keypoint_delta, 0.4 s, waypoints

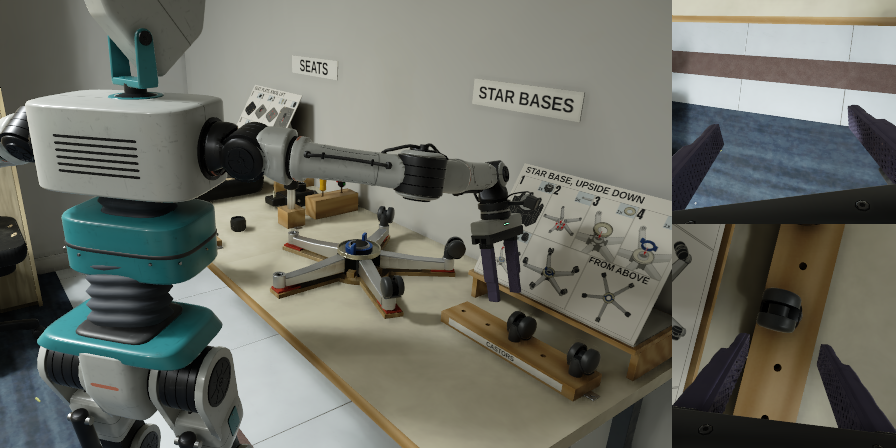R 381 568 1099, 16 95 -26, -76 -5 -65, 70. L -564 522 1473, 7 92 39, 75 22 -63, 128. Base. Camera 692, 0 35 94, 100 -1 0

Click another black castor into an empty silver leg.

R534509473509495482497499497 L500500500500500500500500500 B500500500
